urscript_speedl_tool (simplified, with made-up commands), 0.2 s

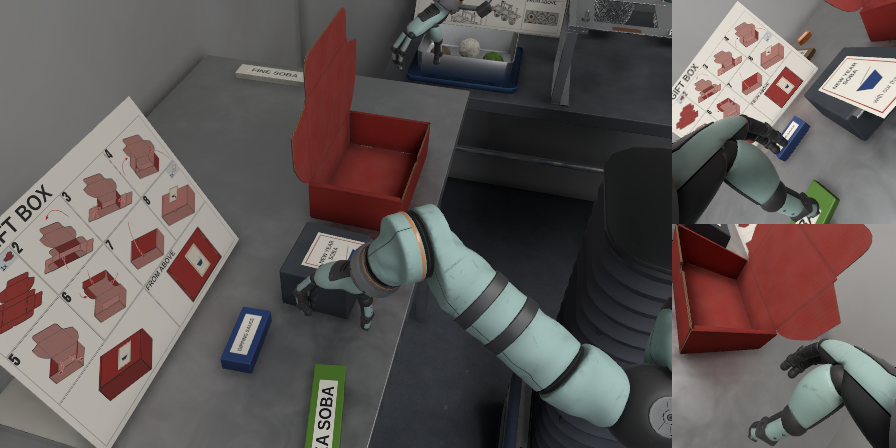R 162 612 1179, 0 100 0, -96 0 -29, 65, tips 13 0 104, 18 78 105, 3 78 105. L -5 641 541, -2 100 0, 91 2 -41, 65, tips 13 0 105, 18 -78 106, 3 -78 105. Base. Camera 1556, -1 67 75, 100 1 0

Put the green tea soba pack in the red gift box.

right: speedl(in_tool([0.000, 0.000, 0.000, 0.00, 0.00, 0.00]), a=5)
right: rq_move(48)
right: set_thumb([0.000, 0.000, 0.000])
right: set_index([0.000, 0.000, 0.000])
right: set_middle([0.000, 0.000, 0.000])
left: speedl(in_tool([-0.165, 0.039, 0.011, -0.04, 0.03, -0.70]), a=5)
left: rq_move(48)
left: set_thumb([0.000, 0.000, 0.000])
left: set_index([0.000, 0.000, 0.000])
left: set_middle([0.000, 0.000, 0.000])
set_base([0.000, 0.000, 0.00])
